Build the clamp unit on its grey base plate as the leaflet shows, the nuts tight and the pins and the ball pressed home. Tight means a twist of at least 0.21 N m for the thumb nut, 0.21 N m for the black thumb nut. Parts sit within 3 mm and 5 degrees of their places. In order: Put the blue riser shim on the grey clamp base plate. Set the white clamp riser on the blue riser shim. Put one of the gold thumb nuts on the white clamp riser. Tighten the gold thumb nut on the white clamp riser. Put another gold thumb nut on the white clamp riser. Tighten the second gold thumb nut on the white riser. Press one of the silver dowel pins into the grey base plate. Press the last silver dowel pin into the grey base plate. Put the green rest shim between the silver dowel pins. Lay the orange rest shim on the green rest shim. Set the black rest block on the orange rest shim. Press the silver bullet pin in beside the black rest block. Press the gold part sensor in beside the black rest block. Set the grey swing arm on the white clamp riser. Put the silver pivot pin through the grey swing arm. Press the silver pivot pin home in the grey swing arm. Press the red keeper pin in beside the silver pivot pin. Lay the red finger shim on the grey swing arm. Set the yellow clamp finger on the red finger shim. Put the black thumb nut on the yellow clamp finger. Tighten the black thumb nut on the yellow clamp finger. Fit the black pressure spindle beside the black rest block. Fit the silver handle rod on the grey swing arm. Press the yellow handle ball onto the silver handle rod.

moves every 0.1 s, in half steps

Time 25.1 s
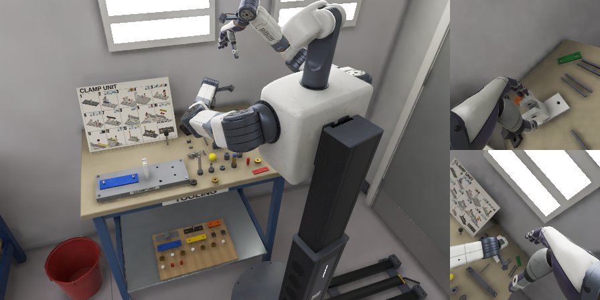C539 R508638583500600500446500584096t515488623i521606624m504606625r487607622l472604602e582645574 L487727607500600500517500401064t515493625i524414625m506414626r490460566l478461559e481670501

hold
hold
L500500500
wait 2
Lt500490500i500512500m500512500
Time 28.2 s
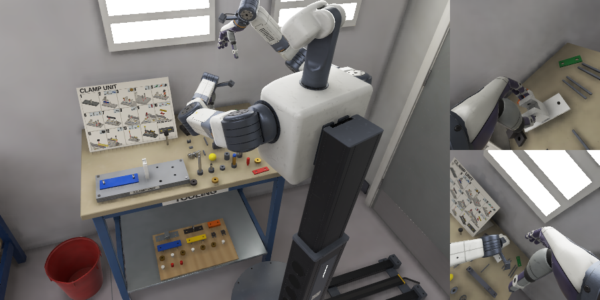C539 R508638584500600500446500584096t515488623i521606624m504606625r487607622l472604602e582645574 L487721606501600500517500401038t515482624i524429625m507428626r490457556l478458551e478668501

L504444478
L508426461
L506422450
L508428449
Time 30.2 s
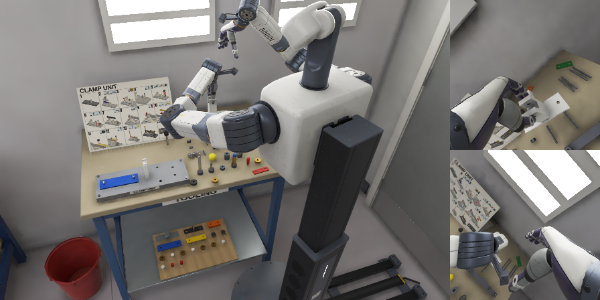C539 R508638584500600500446500584096t515488623i521606624m504606625r487607622l472604602e582645574 L490699592501600499517499402038t516482625i523429625m506429626r490457556l478458551e464665492

B503511500
B506522500
B509533500
B511543500
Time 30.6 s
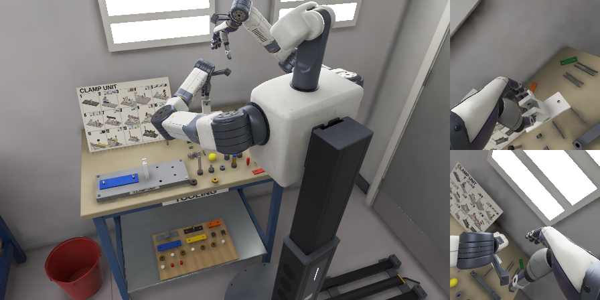C539 R498638581499600500446500584096t515488623i521606624m504606625r487607622l472604602e574645571 L480699589500600499517499402038t516482625i523428625m506429626r490457556l478458551e455665489

B513551500
B515557500
Lt501475494 B516560500
B517562500
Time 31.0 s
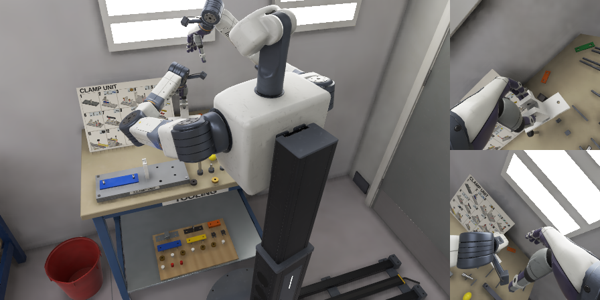C539 R472638572500600500446500584096t515488623i521606624m504606625r487607622l472604602e550645563 L454699580500600499517499402038t516482625i523429625m506429626r490457556l478458551e431665481

B517561500
B515558501
B514554501
B512545500
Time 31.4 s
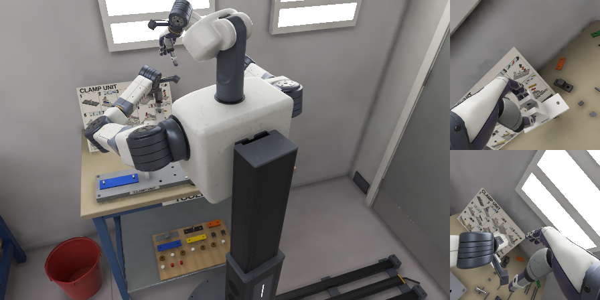C539 R446638563500600500445500584096t515488623i521606624m504606625r487607622l472604602e524645555 L428699572501600499517499402038t515482624i523429625m506429626r490457556l478458551e406665473

B510537500
B508527500
B504516500
hold
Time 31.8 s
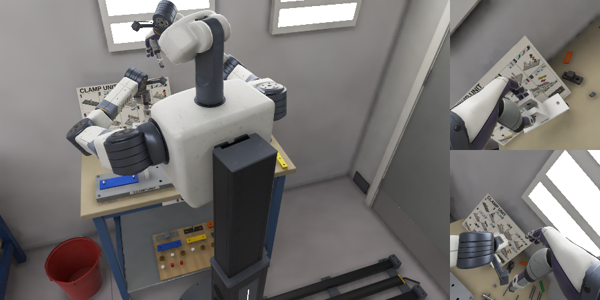C539 R436638560500600500445500584096t515488623i521606624m504606625r487607622l472604602e512645551 L418700569501600499517499402038t515482624i523429625m506429626r490457556l478458551e393665468

hold
hold
hold
hold
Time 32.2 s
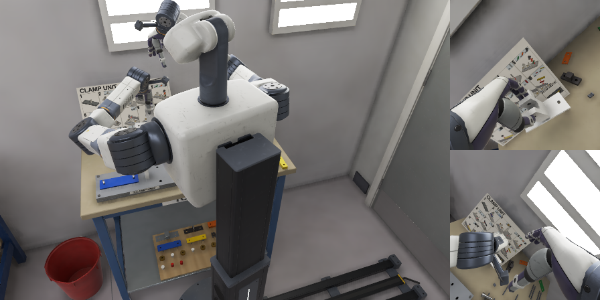C539 R438638561500600500445500584096t515488623i521606624m504606625r487607622l472604602e512645551 L420699569500600499517499402038t515482624i523429625m506429626r490457556l478458551e393665469

hold
hold
hold
hold
